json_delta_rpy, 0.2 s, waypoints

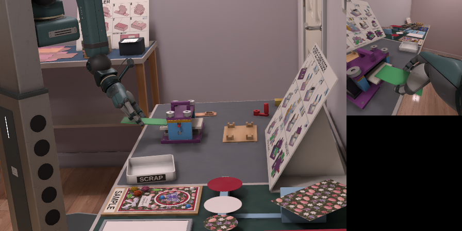R 44 -552 59, 43 -43 -80, -69 -72 1, 33, tips 14 14 124, 15 79 125, 7 46 62. Base. Camera -937 -1932 591, 60 74 -30, 76 -64 -8

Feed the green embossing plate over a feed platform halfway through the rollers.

{"arm": {"position": {"x": -1.1, "y": 0.8, "z": -6.1}, "rotation": {"roll": -0.1, "pitch": 0.0, "yaw": 0.1}, "grip": 0.19, "thumb": {"thumb_x": 1.0, "thumb_y": 14.9, "thumb_z": -1.9}, "index": {"index_x": 1.3, "index_y": -15.0, "index_z": -2.0}, "middle": {"middle_x": 0.0, "middle_y": 0.0, "middle_z": -0.1}}, "base": {"forward": 0.1, "left": 0.0, "turn_left": 0.0}}
